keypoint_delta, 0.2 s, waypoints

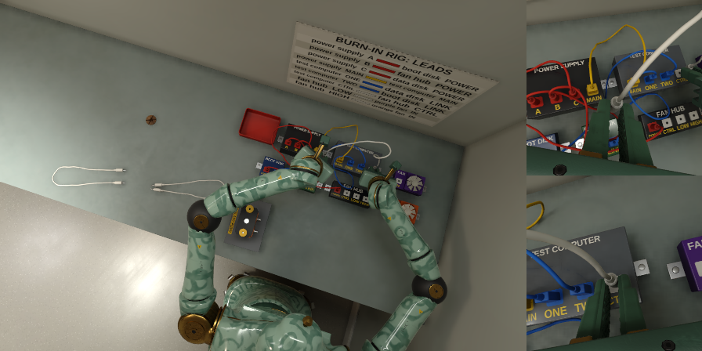R 400 1186 243, 17 82 55, 95 1 -32, 10. L 193 1049 258, 39 82 41, 73 0 -68, 11. Base. Camera 1272, 1 98 19, 100 -1 0

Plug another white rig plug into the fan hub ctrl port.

R500505500508501496491500502 L500500500492500507508500493 B500500500
